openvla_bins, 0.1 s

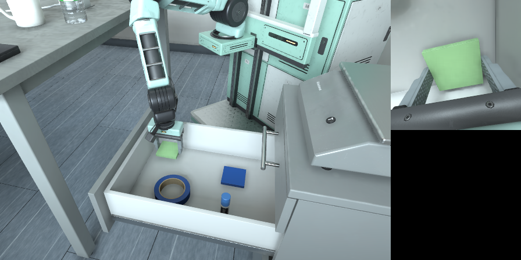R -96 66 932, 3 72 69, -97 -14 19, 75. Camera 656, 0 -79 -61

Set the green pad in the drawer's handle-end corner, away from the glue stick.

127 129 132 128 128 128 165
